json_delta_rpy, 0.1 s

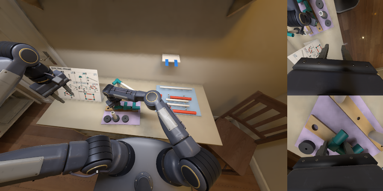R 422 286 50, -1 0 -100, 77 -64 0, 50. L 273 420 392, 0 0 -100, -93 36 0, 42. Base. Camera 45 11 779, 58 6 -81, 11 -99 0

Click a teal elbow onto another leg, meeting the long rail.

{"right": {"position": {"x": -0.9, "y": -0.4, "z": 13.9}, "rotation": {"roll": 0.0, "pitch": 0.0, "yaw": 1.0}, "grip": 0.36}, "left": {"position": {"x": -0.7, "y": 0.2, "z": 0.0}}}
